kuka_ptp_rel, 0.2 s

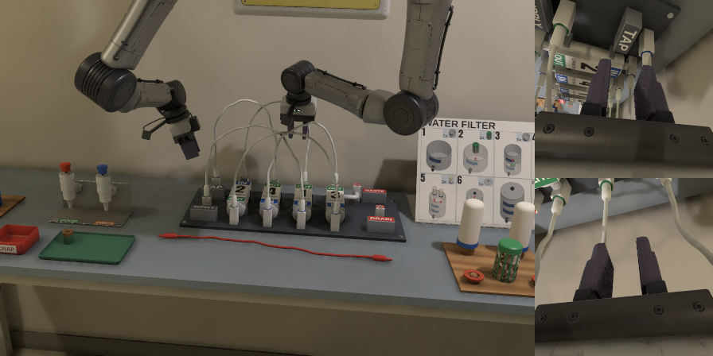R joints 5 5 -56 101 -6 -93 59, 318 27 208, 26 -2 -97, 7 100 0, 28. L joints -22 32 -5 103 47 -71 -74, 267 324 148, 6 -33 -94, 98 17 0, 28. Torso joints 632. Base. Camera -1172 -33 678, 92 9 -38, 11 -99 2

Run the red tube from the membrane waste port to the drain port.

R: PTP_REL {A1 1.74, A2 4.07, A3 4.34, A4 4.97, A5 10.38, A6 -5.68, A7 -7.65}
L: PTP_REL {A1 -2.91, A2 0.45, A3 -1.50, A4 4.63, A5 -7.52, A6 -1.87, A7 4.41}
